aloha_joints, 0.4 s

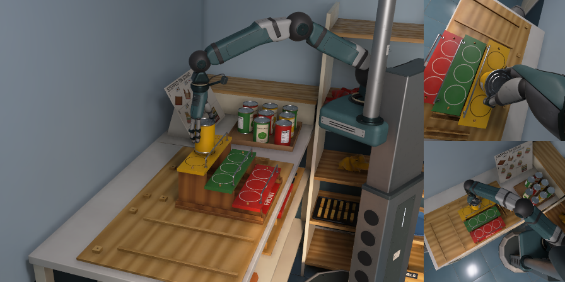R joints -58 53 61 66 -39, 384 501 270, 7 -60 -80, -9 79 -60, 84, tips 18 33 127, 24 131 110, 4 133 117. Torso joints 805. Base. Camera -896 1641 969, 68 -61 -41, -67 -75 1
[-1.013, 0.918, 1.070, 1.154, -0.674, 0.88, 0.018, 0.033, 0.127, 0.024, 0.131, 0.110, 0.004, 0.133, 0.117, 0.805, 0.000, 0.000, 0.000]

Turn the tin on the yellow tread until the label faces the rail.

[-1.014, 0.912, 1.067, 1.161, -0.673, 0.72, 0.020, 0.059, 0.118, 0.023, 0.120, 0.117, 0.004, 0.133, 0.117, 0.805, 0.000, 0.000, 0.000]
